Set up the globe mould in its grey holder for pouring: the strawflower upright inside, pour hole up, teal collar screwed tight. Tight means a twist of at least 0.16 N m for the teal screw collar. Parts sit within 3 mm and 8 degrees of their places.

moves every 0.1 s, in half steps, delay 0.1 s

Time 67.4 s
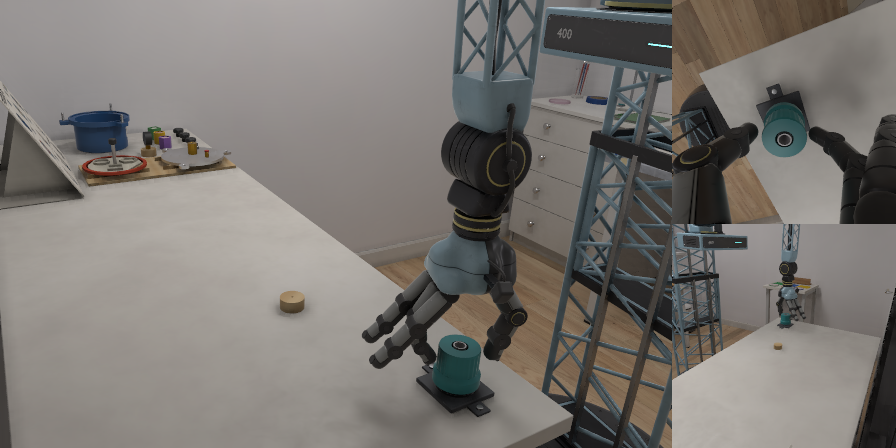C522 R548618421500600500401500486068t500453676i530623659m500545678r470622660e552432427

R502498501500506500500t500505500m500495500
R500498500500506500500t500505500m500495500
Rt500505500m500495500
R500500500500506500500t500505500m500495500
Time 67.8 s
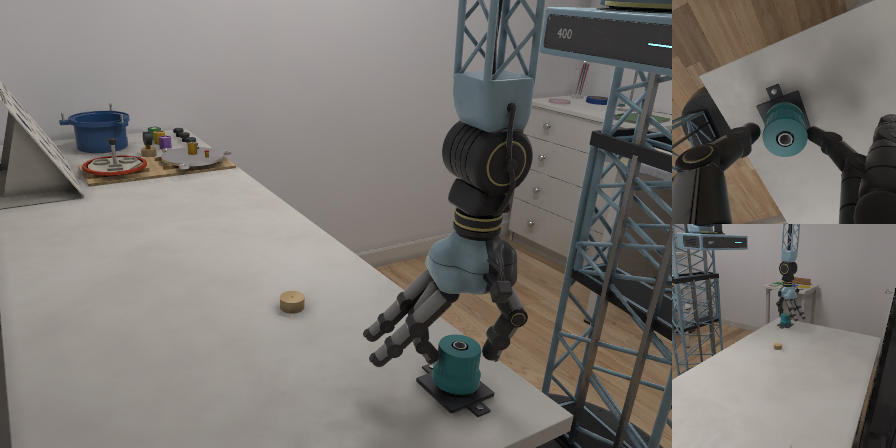C522 R548618421500600500401500489061t500456676i530622659m500541678r470621660e552432427

R500500500500514500500t500505500m500500499
R502500501500544500500t500505500m500501500
R501500503500576500500t500503500i500502498m500493499
R499500502500600500500t500509498i500499501m500480496r500500499
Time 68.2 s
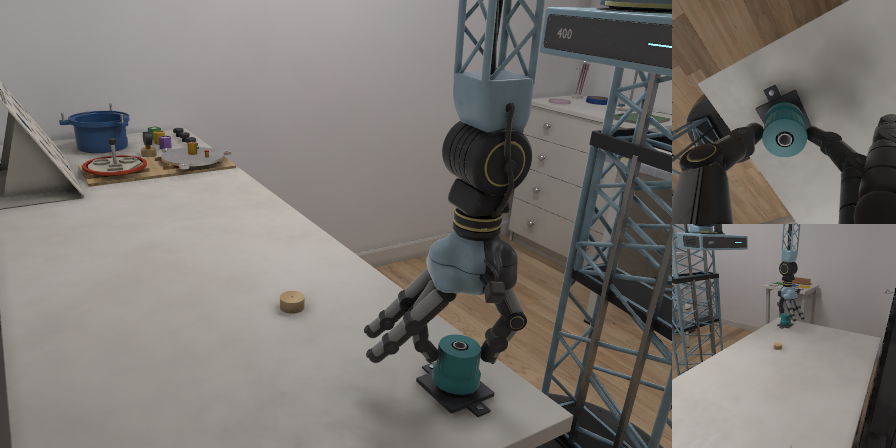C522 R548618420500600500400500503056t500461676i530622659m500541678r470621660e552432428

R499500502500612500500t500516496i500496504m500470492r500497503
R502500501500616500500t500519495i500492506m500469491r500494505
R503500502498616499500t500520495i500491507m500468491r500494505
R503500502498616499500i500492506r500493505
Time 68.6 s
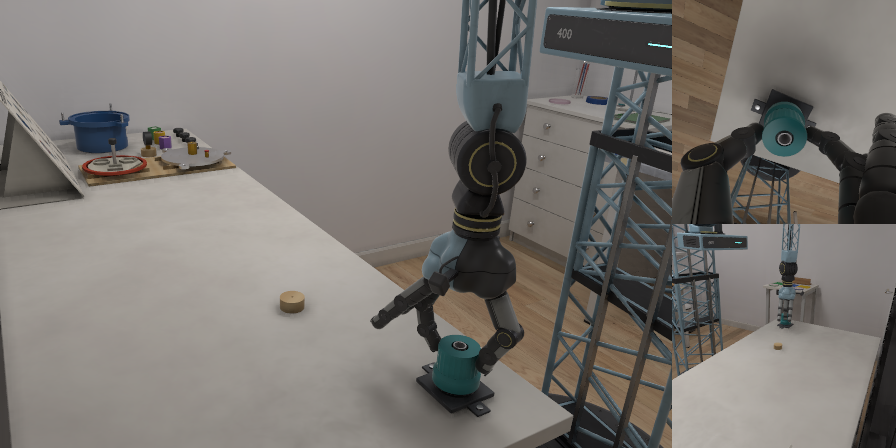C522 R548618421500600500431500572052t500462676i530617664m500538678r470617664e550432429

R503500502498616499500i500492505r500494504e457506544
R503500502500616500500i500496503r500496503e446512559
R504500500499614497500i500496502r500495503
R504500500499608497500i500496502r500496502
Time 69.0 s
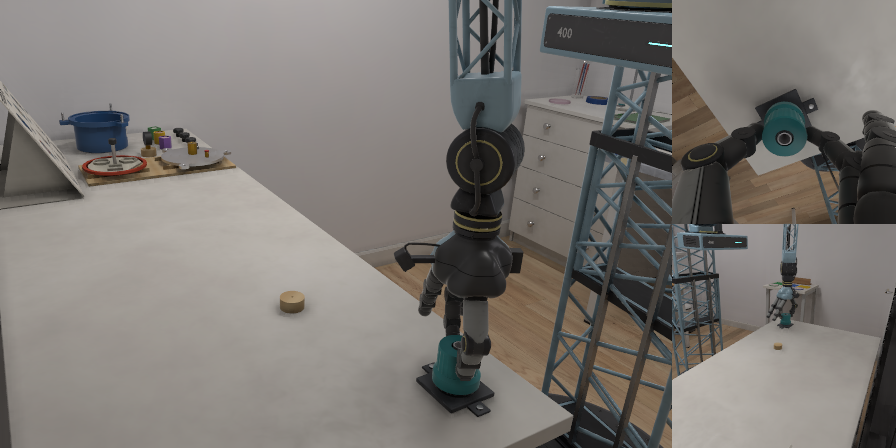C522 R548618421499600500518500598052t500462676i530608670m500537678r470609670e538435441

R504500500498600499500i500498501r500498501e439526576
R505500498498596499500i500496502r500497502
R504500500498594499500i500495502r500495502
R505500498498592499500t500521494m500470491r500497502e462526555
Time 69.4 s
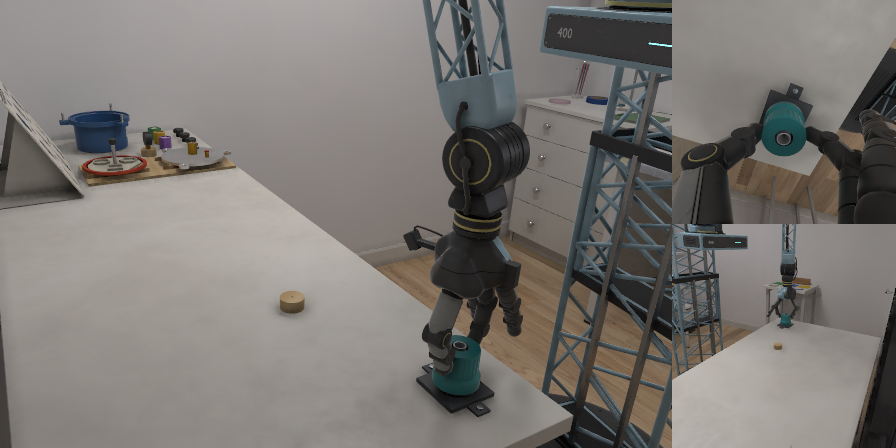C522 R548618421500600500573500568052t500461676i530604672m500536678r470605672e530438452

R505500498500592500500i500495502r500498501
R504500497498592499500i500495502r500497501e468528549
R504500497497592501500m500471491r500499500
R502500497497592501500r500498501
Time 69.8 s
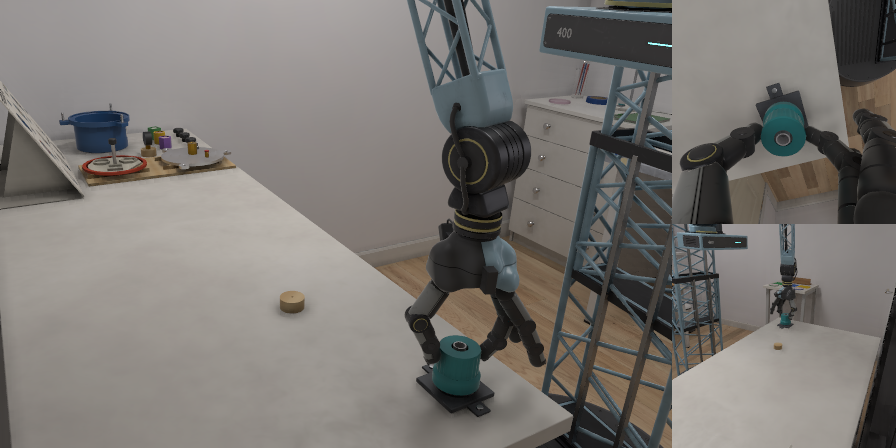C522 R549618421500600500600500508052t500460676i530597675m500536678r470600674e523443462

R502500497500592500500r500497501
R502500497500590500500e476528542
R502500497498590499500
R501500498497588501500r500498501
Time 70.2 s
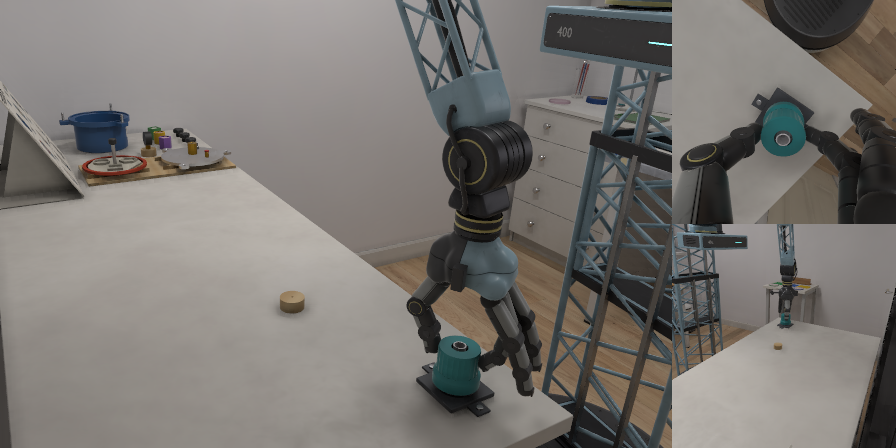C522 R549618421500600501578501438052t500460676i530595676m500536678r470596676e517450472

R501500498499588502500e482528540
R499500497500588500500
R499500497498590499500
R499500497497586501500e485528535
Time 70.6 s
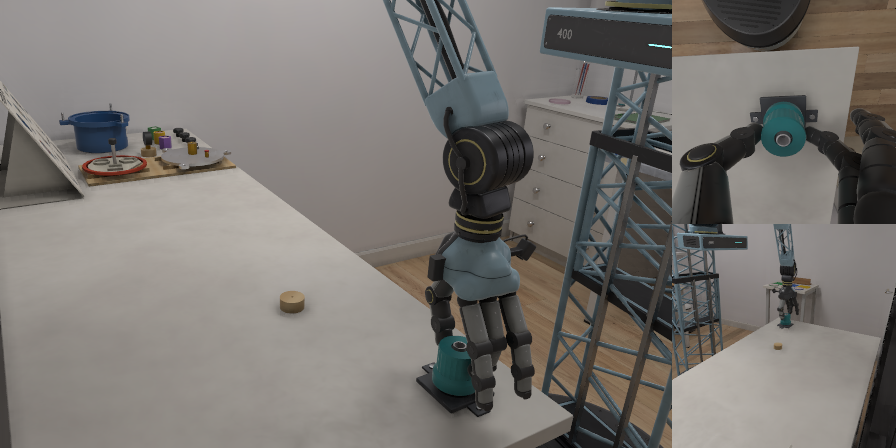C522 R549618421500600501533501406052t500461676i530595676m500536678r470595676e514454478

R500500500499560502500
R500500500500526500500
hold
hold
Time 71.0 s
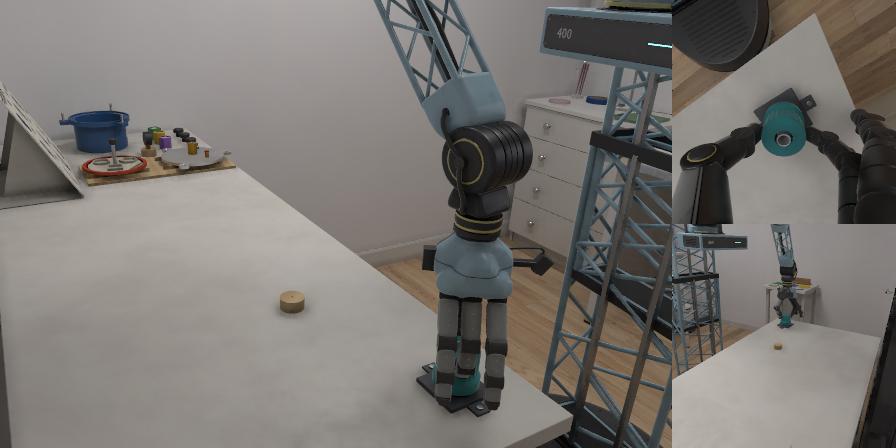C522 R549618421500600500490500400052t500461676i530595676m500536678r470595676e512458483

R500500500500496500500t500518496m500475493
R500500500500494500500t500508499m500489498
Rt500499500m500499500
R500500500500496500500m500501500
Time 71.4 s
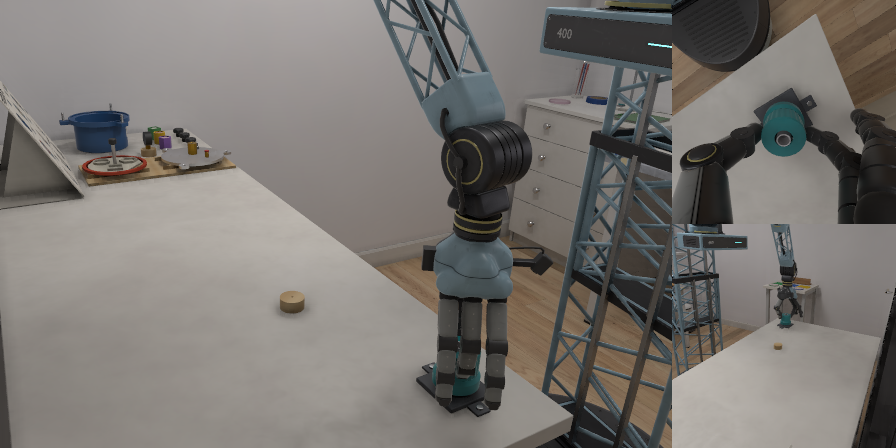C522 R549618421500600500493500400053t500460676i530595676m500537678r470595676e512458483

R500500500500494500500t500499500
R500500500500486500500
R500500500500458500500t500498500m500501500
R500500500500428500500t500494500i500507497m500506500r500507497e511480472
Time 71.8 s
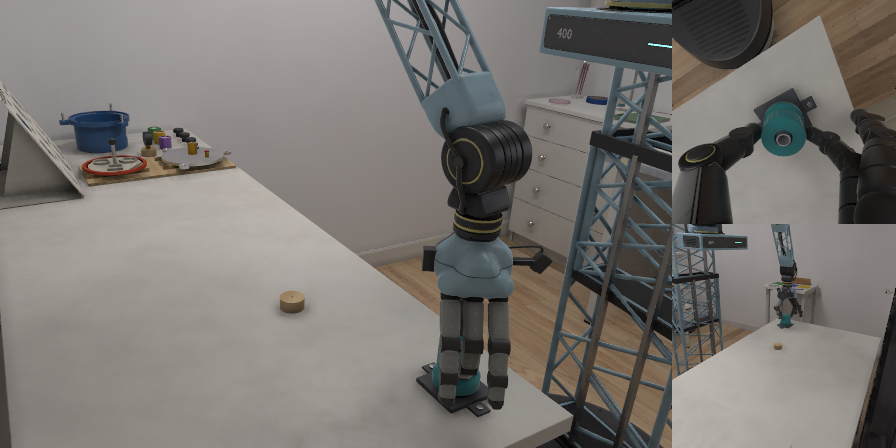C522 R549618421500600500498500400056t500459676i530595676m500539678r470595676e512457482

R501500498500412500500t500492500i500516491m500508500r500517491
R500500500500410500500t500495500i500517490m500506500r500517490
R500500500502412501500t500498500i500516489m500502500r500515490e516474463
R500500500502412501500i500512491r500513490
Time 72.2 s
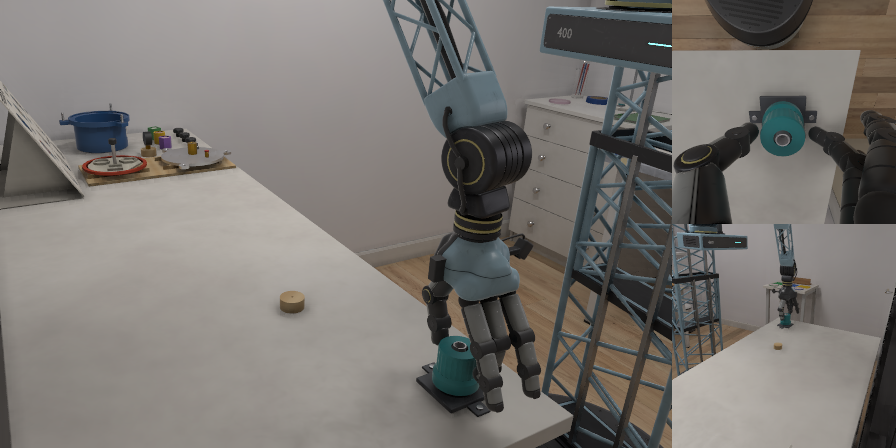C522 R549619420500600500552500414069t500452676i530608669m500545678r470609669e515452475

R500498500500410500500t500501500i500509493r500511491
R500498500500410500500i500506496e521474463
R500498500500410500500i500504497r500504497
R500500500500408500500i500503498
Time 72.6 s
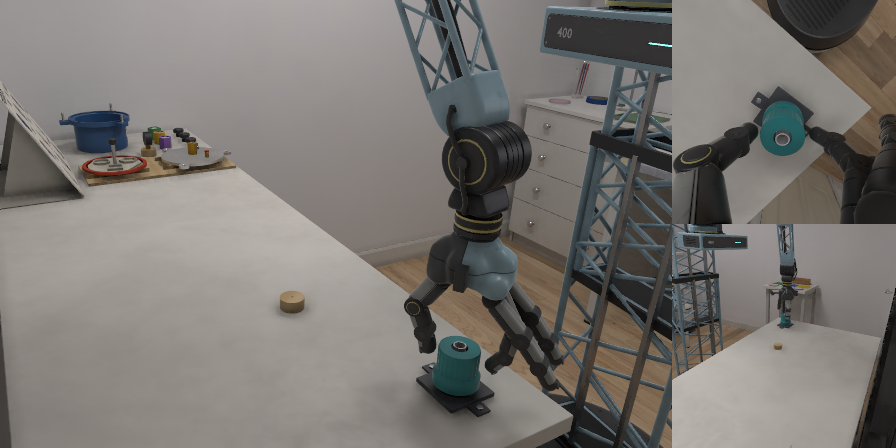C522 R549618421500600500593500463069t500453676i530622659m500545678r470623659e519447468

R500500500502406501500r500501499e524478458
R500500500502406501500
R500500500500408500500
R500500500500408500500r500503497
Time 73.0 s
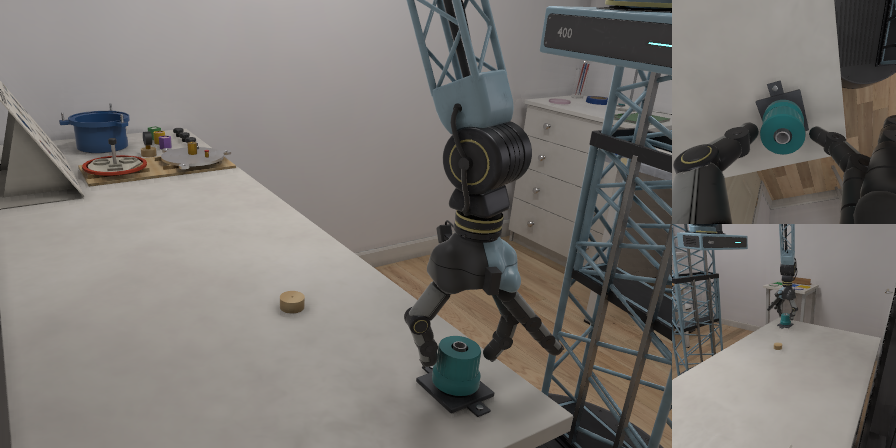C522 R549619421500600500596500528069t500453676i530625657m500545678r470623659e524442460

R500498500500408500500
R500498500502406501500e538480448
R500500500502404501500
R500500500500398500500
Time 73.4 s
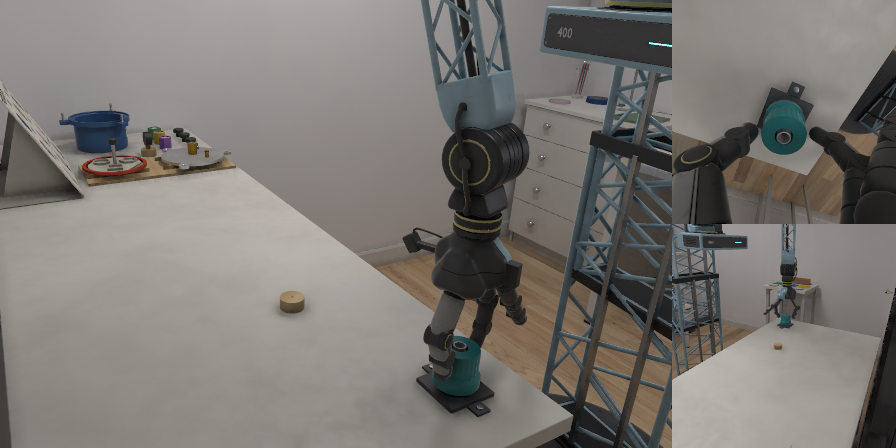C522 R549619421500600500550500586069t500453676i530625657m500545678r470622659e533437447

R500500500500394500500
R503500499500390500500
R500498500502386501500
R500498500502384501500
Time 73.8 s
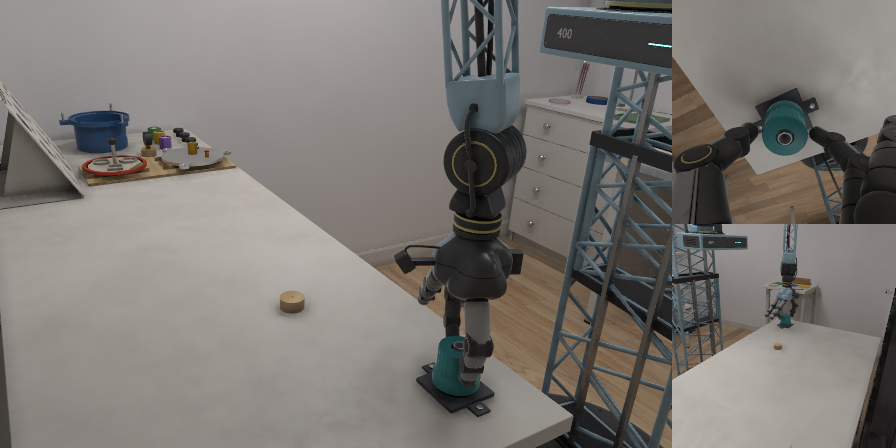C522 R549619421500600500486500599069t500453676i530625657m500545678r470622659e542434437

R500500500500384500500
R501502503500384500500
R501500503499386502500
R502500501501392503500
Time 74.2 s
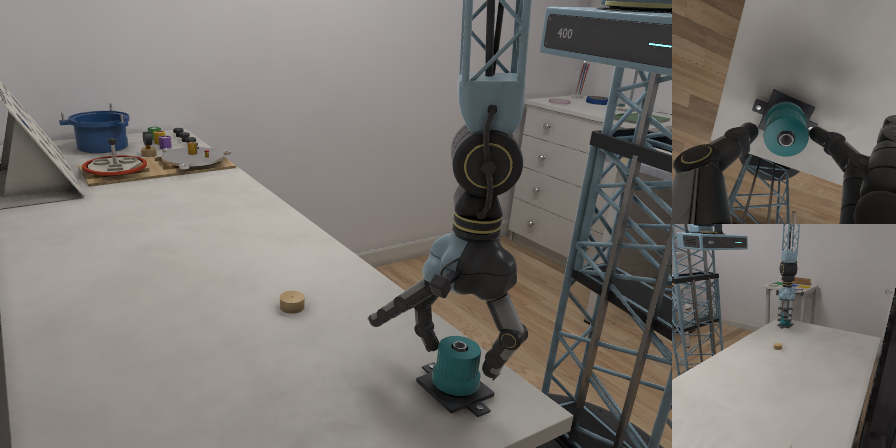C522 R548619421501600500416501555069t500453676i530625657m500545678r470622659e549433430

R500500500502402501500
R500500500500434500500
R499500502500472500500
hold
